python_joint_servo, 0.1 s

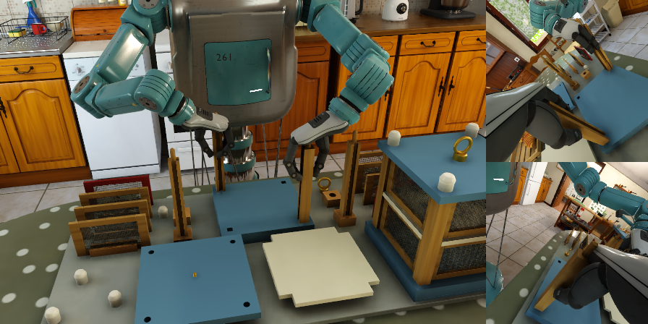R joints 52 35 -44 98 90 -81 -36, 436 -106 156, -19 11 -98, 9 99 9, 10, tips 17 30 124, 23 59 126, 4 50 120. L joints 75 14 -54 53 88 -76 -63, 600 63 171, 4 -6 -100, -3 100 -6, 23, tips 16 -26 124, 20 -63 125, 4 -64 125. Torso joints 298. Base. Camera 1289 -180 591, -87 14 -48, 17 98 -3
right.servo_j([0.905, 0.608, -0.762, 1.714, 1.568, -1.420, -0.633])
right.gripper.move(0.010)
right.move_thumb(0.017, 0.030, 0.124)
right.move_index(0.023, 0.059, 0.126)
right.move_middle(0.004, 0.050, 0.120)
left.servo_j([1.307, 0.248, -0.943, 0.917, 1.540, -1.325, -1.091])
left.gripper.move(0.023)
left.move_thumb(0.016, -0.026, 0.124)
left.move_index(0.020, -0.063, 0.125)
left.move_middle(0.004, -0.064, 0.125)
torso.move(0.298)
base.move(0.000, 0.000, 0.000)

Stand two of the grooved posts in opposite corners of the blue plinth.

right.servo_j([0.930, 0.613, -0.750, 1.737, 1.586, -1.440, -0.599])
right.gripper.move(0.034)
right.move_thumb(0.016, 0.018, 0.124)
right.move_index(0.023, 0.077, 0.125)
right.move_middle(0.003, 0.070, 0.124)
left.servo_j([1.336, 0.257, -0.931, 0.947, 1.544, -1.358, -1.053])
left.gripper.move(0.046)
left.move_thumb(0.015, -0.011, 0.123)
left.move_index(0.020, -0.078, 0.125)
left.move_middle(0.004, -0.078, 0.125)
